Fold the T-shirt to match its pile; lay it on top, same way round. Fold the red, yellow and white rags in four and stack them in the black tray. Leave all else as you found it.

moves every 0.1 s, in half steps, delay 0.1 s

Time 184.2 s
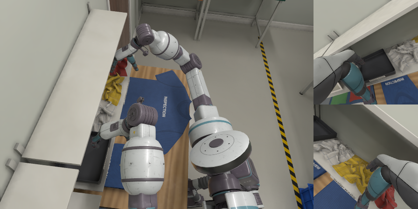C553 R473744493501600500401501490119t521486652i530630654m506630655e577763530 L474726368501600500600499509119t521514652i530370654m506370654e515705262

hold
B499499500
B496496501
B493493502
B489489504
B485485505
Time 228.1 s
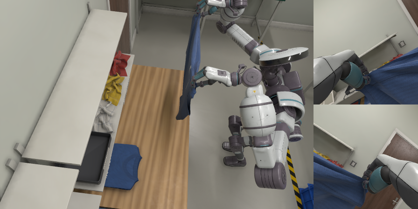C553 R586712589443582507419443511000t521551651i531569654m506567653e658770653 L567712442443582507581557490001t526451652i529429655m506432654e648747344

hold
R500500500 L500500500
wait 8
R506504493e507494504 L508504494
R513508487e518488510 L518508485
R519512480500498500500e528484514 L528514477500498500500
R520518476500496498500 L533518473500498498500
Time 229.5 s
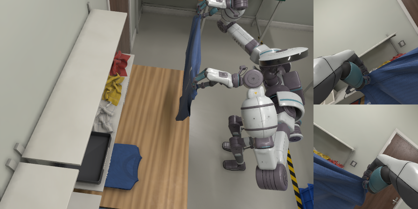C553 R588714586443582507419443510000t521551651i531569654m506567653e661768655 L570714440443582507581557490001t526451652i529429655m506432654e652748341

R518524473498496498500 L531522470500498498500
R512530474499496496500 L523528470499498496500
R505530479499498496500 L516530475499498496500
R501530486499500496500 L510528484499498496500
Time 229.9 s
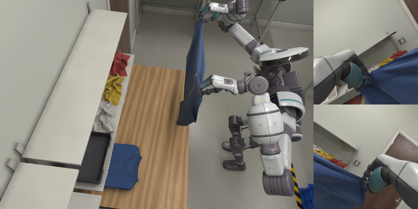C553 R591719581445583506417444509000t521551651i531569654m506567653e662770655 L576720434445583506583556491001t526451652i529429655m506432654e660753337

R495530493499500496500 L499528494499498496500
R485530501499498494500 L487530501499500496500
R470534504499498494500 L472532504499500494500
R460534505499500494500 L460534503499500494500
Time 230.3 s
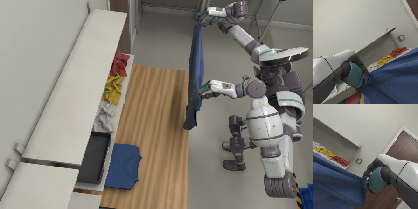C553 R588726580448585505415448508000t521551651i531569654m506567653e662773655 L574726433447585505585553491001t526451652i529429655m506432654e660755336

R456532504 L456534504499500494500
R458530505499500496500 L456532503e491502504
R462532506499500496500 L460530503501500496500
R464532504501500496500 L464530504501500496500
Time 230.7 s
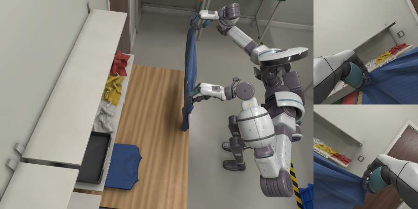C553 R579734581451587504413451509000t521551651i531569654m506567653e660778654 L564734434451587505587549491001t526451652i529429655m506432654e658755337

R466530505500500498500e500514498 L464532506498500498500
R464530504498500498500e504512501 L464532504498500498500
R464530506498500498500e497514495 L464530504
R464530506500500498500e495518495 L464530504500500498500
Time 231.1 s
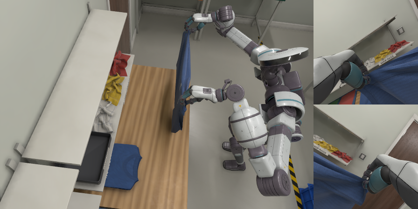C553 R571740582454588504412453509000t521551651i531569654m506567653e660781654 L556741435453588504588547491001t526452652i529429655m506432654e654757339

R462530504500500498500e492516492 L462530504501500496500
R462530504498500498500e495514495 L463530502
R464530504498500498500 L464530504498500498500
R464530504500500498500 L464528504498500498500
